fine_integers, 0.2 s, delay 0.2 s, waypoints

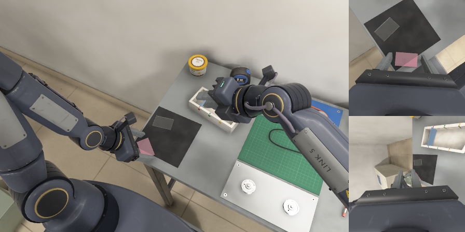R 436 -26 209, 13 77 -62, 5 -63 -77, 22. L 312 122 20, 42 -33 -85, -63 -78 0, 79. Camera 101 -177 751, 41 31 -86, 48 -87 -9
43639,-2618,20909,-22512,92,-1711,2176,31243,12155,1968,26938,-9489,7814,7900

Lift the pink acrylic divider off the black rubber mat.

43645,-2633,20905,-22570,121,-1873,2176,31240,12166,1368,26958,-9387,7828,7900
